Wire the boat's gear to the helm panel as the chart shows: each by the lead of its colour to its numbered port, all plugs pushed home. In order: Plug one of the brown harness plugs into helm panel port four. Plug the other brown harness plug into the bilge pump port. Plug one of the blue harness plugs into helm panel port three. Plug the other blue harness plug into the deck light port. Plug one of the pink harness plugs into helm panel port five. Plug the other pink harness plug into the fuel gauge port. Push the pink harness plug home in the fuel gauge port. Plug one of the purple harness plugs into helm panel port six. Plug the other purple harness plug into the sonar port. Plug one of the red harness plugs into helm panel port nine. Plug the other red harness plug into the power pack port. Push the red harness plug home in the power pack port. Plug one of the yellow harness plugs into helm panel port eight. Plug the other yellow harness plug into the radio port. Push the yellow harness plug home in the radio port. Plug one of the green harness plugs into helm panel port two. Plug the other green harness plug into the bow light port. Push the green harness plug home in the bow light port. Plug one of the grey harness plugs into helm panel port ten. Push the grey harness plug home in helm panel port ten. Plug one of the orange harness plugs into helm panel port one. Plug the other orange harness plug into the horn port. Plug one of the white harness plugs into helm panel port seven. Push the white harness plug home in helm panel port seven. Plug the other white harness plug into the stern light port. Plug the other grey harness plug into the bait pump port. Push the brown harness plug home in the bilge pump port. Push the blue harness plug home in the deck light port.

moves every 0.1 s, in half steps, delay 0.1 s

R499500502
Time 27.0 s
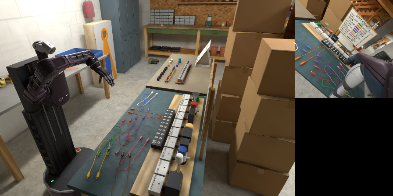C530 R433625518500600500596500470080t513490603i518589604m503590605r489590602l476588586e376580466

R499494502
R499480502e500482500
R500462503e500464500
R499450504e499452502
R498448503e499454502
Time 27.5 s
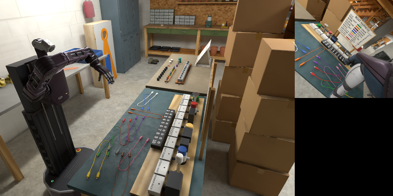C530 R434618518500600500596500470080t513490603i518589604m503590605r489590602l476588586e376574466

R499452502e500456500
R499460502e501458498
R500474503e503462500
Re503480500
hold
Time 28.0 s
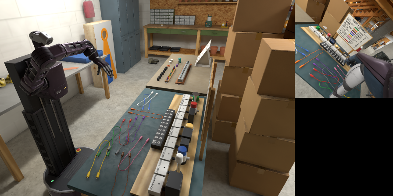C530 R434610518500600500596500470080t513490603i518589604m503590605r489590602l476588586e376564466

R499500502
hold
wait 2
Ri499500500m500489500r500496501
Ri497500500m500467492r500476499l501487505
Ri496500500m501453473r501450481l504461502
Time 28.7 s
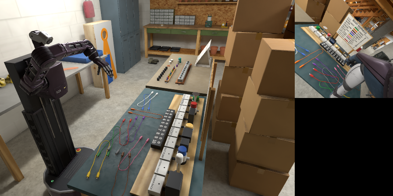C530 R434610518500600500596500470080t513490603i517589604m503583605r489587603l476587586e376565466

Ri496500500m502461461r502451459l506447481
Rm502481467r502472457l505461461
Rr501493473l502484465
Rm500499494l500499483
Rr500500497l500501494
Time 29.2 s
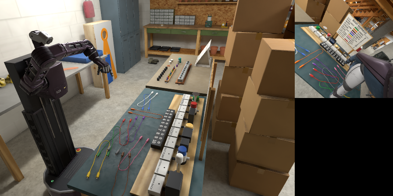C530 R434610518500600500596500470060t513489603i513589604m505537564r491534558l482532554e376565466

Rt500509501i500486501
Rt500512501i500484501
Rt500514501i500486501e492490504
Rt500512500i500487500
R498498503t500512500i500487500
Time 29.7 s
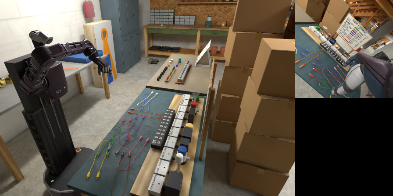C530 R434610518500600500595500470039t513503605i513572605m505537563r491534556l482533550e375564467

Rt500512500
Rt500510500
Rt500506499i501492499m500500499r500500499l500500499
Rt500499500i500499500m501500500l501500500
Rt500507499i500492499m500500499
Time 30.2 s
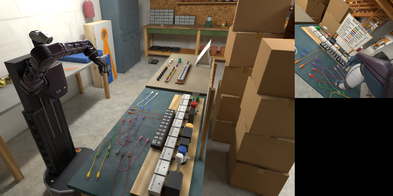C530 R433610518500600500596500470017t513517604i513558605m505536562r491534555l482533550e375564467

Rt500501500i499503500m500500501
hold
hold
hold
hold
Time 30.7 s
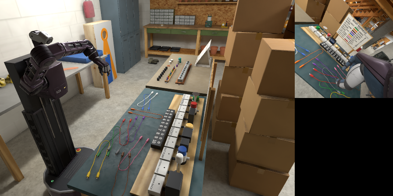C530 R433610518500600500596500470017t513518604i512561605m505536563r491534555l482533550e375564467

hold
hold
R499498504
hold
hold
R498500503
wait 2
B505502502
B516505506
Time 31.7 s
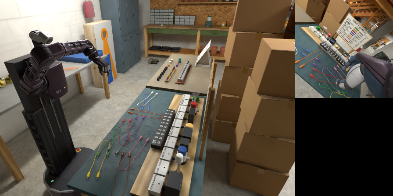C530 R433610519500600500596500471017t513518604i512561605m505536563r491534555l482533550e376563467

B530510510
B542515515
B552519518
B558520520
B561521521
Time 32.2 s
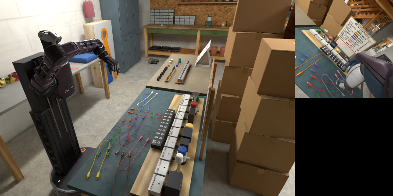C530 R455610525500600500597500475017t513518604i512561605m505536563r491534555l482533550e403563471

B561521522
B555520520
B547517517
B537513513
B524508509
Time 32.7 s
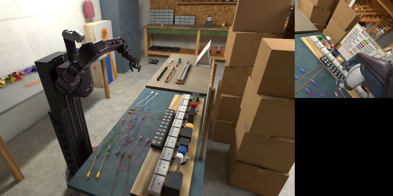C530 R486610536500600500598501482017t513518604i512561605m505536563r491534555l482533550e435563478

B511504504
hold
hold
hold
hold
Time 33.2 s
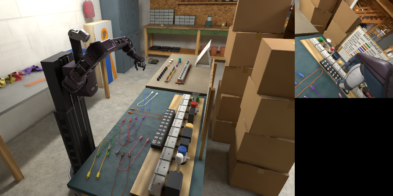C530 R489609538500600500598500483017t513518604i512561605m505536563r491534555l482533550e438563479

hold
hold
hold
hold
R499500502502498501500
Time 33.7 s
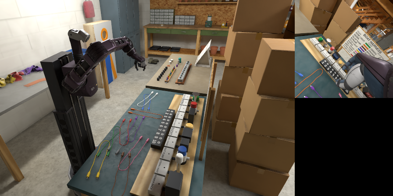C530 R489610538500600500598500483017t513518604i512561605m505536563r491534555l482533550e438563479

R500504503502496504500
R502508504507494507500e514518488
R505510503511490513500e520532480
R506514502514486515500e525544471
R508518499519482518500e527554465
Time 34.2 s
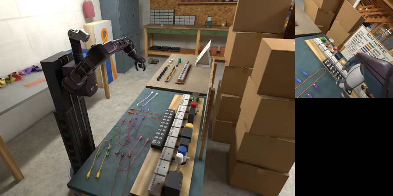C530 R490612538493600506599508489017t513518604i512561605m505536563r491534555l482533550e442569475

R512522494523480519500e529566456
R515524486528478520500e528578454
R519528477532476520500e524590449
R523532467535478520500e518598447
R528538454537480517500e511608447
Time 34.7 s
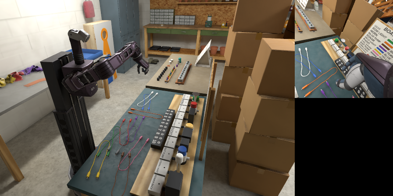C530 R493617535473593525596524511017t513518604i512561605m505536563r491534555l482533550e448590463

R530546438540482513500e497616442
R530556423542486510500e485620442
R529566408541492505500
R524578394539498501500
R516586381536502498500e446612449
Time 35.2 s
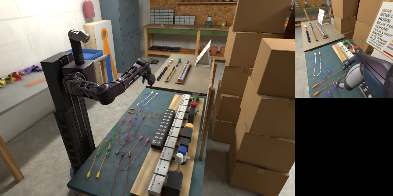C530 R501631516461576552591524532017t513518604i512561605m505536563r491534555l482533550e442618448

R506596371530506496500e439614459
R493606362525512493500e426602459
R479606360517514490500e416578460
R466604358510516490500e412564465
R454598361505518489500e412550469
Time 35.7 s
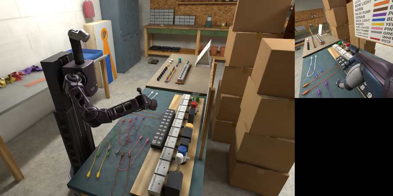C530 R500656482471564571595512529017t513518604i512561605m505536563r491534555l482533550e423641438

R445590367500518490500e412536472
R439580375494516491500e421522476
R435568385490514490500e426514479
R435556398487514491500e432506481
R439544410487512494500e442500485
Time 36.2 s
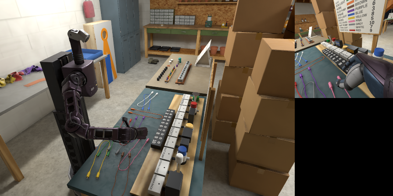C530 R486677449488568572599503514017t513518604i512561605m505536563r491534555l482533550e403647432

R446534425486508495500e454496489
R452526439488506496500
R464518454490504497500
R473510469491502499500
R486504482
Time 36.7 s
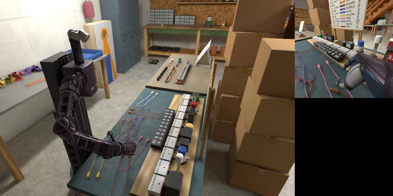C530 R474685432496576565600500507017t513518604i512561605m505536563r491534555l482533550e394646429

hold
hold
hold
hold
hold
R500526514t500502500i500498500m500500499
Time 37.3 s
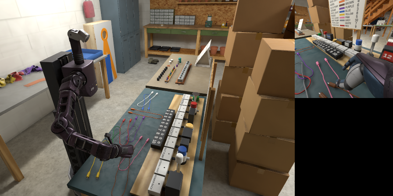C530 R473685430496576564600500507017t513518604i512561605m505536563r491534555l482533550e393645429

R500554524500502500500t500508499i501493499m500500498r500500499l500500499
R501572533t500503500i500498500m500500499r500500501l500501500
R498572533497502500500t500498501i500501501m500500501r500500501l500501500
R498566530497502500500t500496501l500500501
R500554524t500503500i500496500
